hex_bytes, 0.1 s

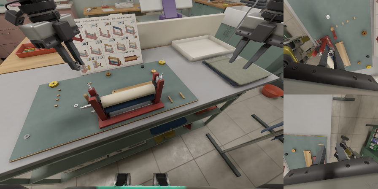R 329 192 304, 0 100 0, 58 0 -82, 34. L -215 193 294, 12 99 -5, 31 1 95, 18. Base. Head 0 50. Camera 1310, 0 77 64, 100 0 0

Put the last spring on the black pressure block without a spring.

800800800800800800B1873F7977D08517D29B5FFF800800800800800
